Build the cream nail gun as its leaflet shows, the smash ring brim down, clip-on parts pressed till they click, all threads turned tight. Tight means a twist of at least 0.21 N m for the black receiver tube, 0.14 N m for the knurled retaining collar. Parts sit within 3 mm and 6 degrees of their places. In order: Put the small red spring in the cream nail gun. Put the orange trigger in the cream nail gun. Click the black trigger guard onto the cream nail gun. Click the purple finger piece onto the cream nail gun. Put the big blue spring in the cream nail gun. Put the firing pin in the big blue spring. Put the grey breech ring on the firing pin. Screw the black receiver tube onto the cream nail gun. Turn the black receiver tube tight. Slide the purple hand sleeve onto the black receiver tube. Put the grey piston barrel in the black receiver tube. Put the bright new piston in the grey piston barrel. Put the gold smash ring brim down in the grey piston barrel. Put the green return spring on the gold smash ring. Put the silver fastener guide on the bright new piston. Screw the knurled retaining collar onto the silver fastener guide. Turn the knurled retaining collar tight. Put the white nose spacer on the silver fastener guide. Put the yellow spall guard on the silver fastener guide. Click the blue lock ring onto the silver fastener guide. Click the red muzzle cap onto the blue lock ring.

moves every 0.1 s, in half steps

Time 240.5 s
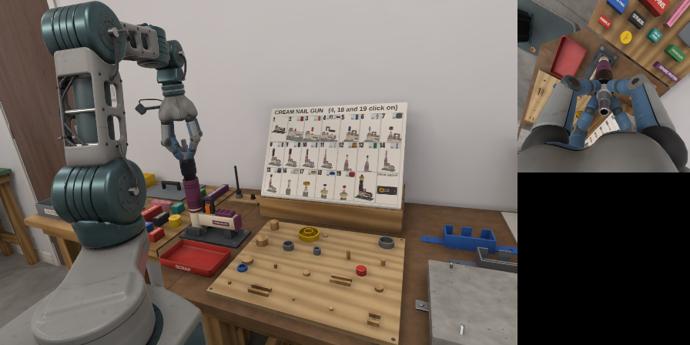C519 R439554459500600500562500579021t500481658i521500657m500521657r480500657e427484388

Ri489501495r512501494
R500500500
hold
Ri489501495r512501494
Rt500504498i494501497m500493497r506501497
R500502500t500500501i499500500m500501500r500500501
Rt500498500i502500500m500502500r498500500
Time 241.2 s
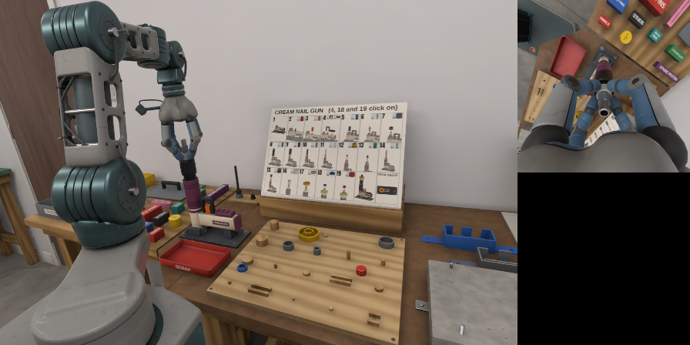C519 R439555459500600500562500579023t500480658i521500657m500522658r479500658e427484388

Rt500496500i504500500m500504500r496500500
Rt500493499i507500500m500506500r494500499
Rm500505500
Ri502500500m500502500r497500500
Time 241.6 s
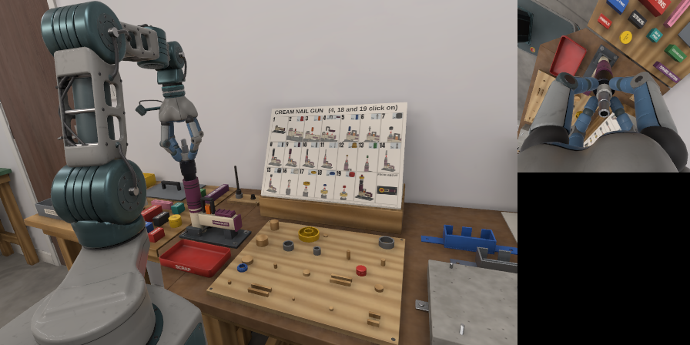C519 R439555459500600500562500579034t500473658i527500657m500527658r474500657e427484388

R500496500t500499500
R500476500500498500500i499500500
R502452499500494500500t500494500i506500500m500506500r493500500
R504434499500488500500t500483500i517500500m500517500r482500500
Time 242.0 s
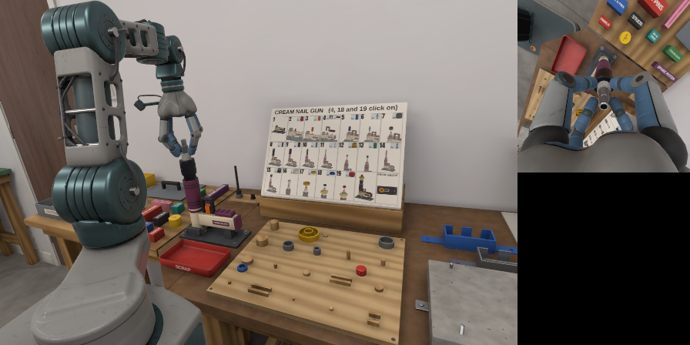C519 R439550459500600500560500580038t500471658i528500657m500528658r472500657e428484387

R508426498500480500500
R519434493498476501500r489500500
R534450489498476501500i505500500
R556472485500474500500
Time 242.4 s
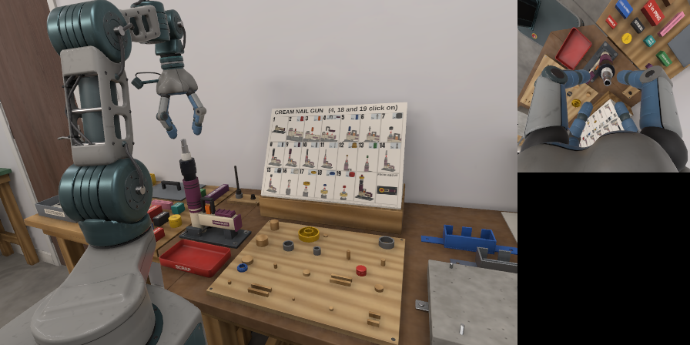C519 R443536457500600500547500588069t500456658i544500657m500544658r456500658e431483387

R572490481500474500500
R586510473498474501500
R594526471498476501500
R596540473500476500500e526498489
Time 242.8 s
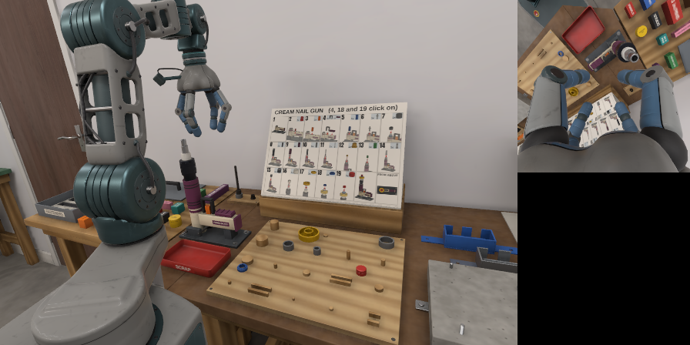C519 R461538453500600500529500596070t500455658i544500657m500544658r456500658e438483385

R592550474500474500500
R586558473500474500500
R586562473500476500500
R585564476499476498500
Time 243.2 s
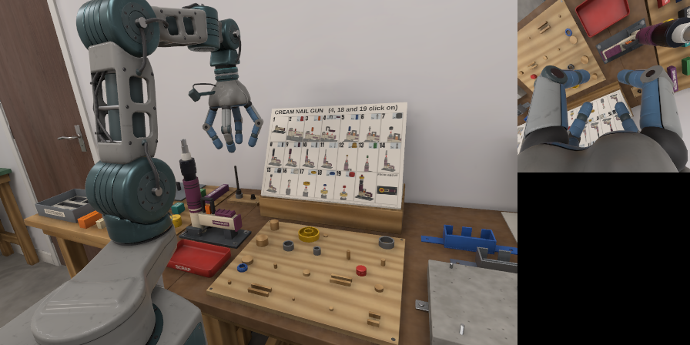C519 R480550447499600500511500599070t500455658i544500657m500544658r456500658e445483384

R581566477501474498500
R581568477501474498500
R582568474500474500500
R581568477500474500500
